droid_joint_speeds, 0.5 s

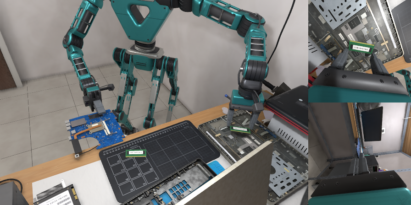R joints 31 23 -65 75 -138 -15 -94, 546 20 757, 69 73 -3, 1 4 100, 4. L joints 60 70 -67 72 -102 79 5, 460 536 798, 5 7 -100, 8 -99 -6, 67. Torso joints 135. Camera 1094 399 1319, -75 -23 -62, -31 95 4

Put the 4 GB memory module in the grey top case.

[0.00, 0.00, 0.00, 0.00, 0.00, 0.00, 0.00, 1.00, 0.05, -0.27, -0.02, -0.50, 0.08, 0.19, -0.27, 0.41, 0.000]
